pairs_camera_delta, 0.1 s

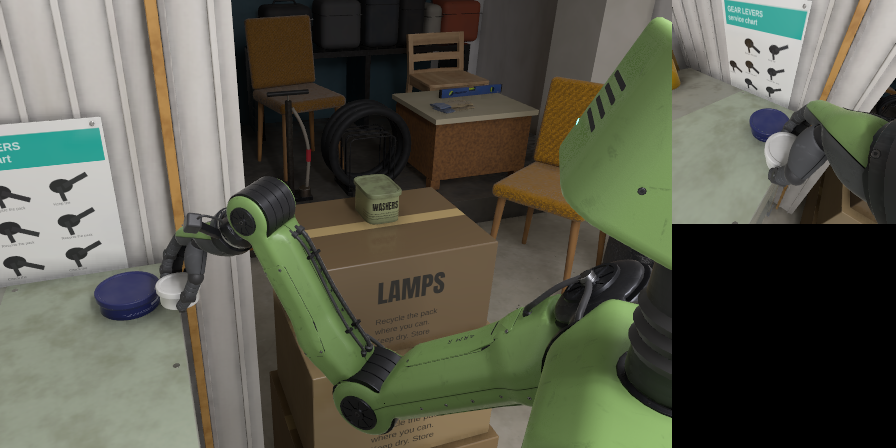R -236 97 849, -40 87 29, -49 -48 73, 52, tips 16 14 124, 22 82 126, 4 79 125, -13 74 122. Camera 1483, 0 -89 -45

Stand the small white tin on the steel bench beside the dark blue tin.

position x=-33 y=+19 z=-31 rotation rx=+0.4 ry=-6.6 rz=-3.0 grip=-15 thumb thumb_x=+2 thumb_y=+24 thumb_z=-4 index index_x=-1 index_y=-20 index_z=-3 middle middle_x=+0 middle_y=-9 middle_z=-2 ring ring_x=+0 ring_y=+0 ring_z=+0
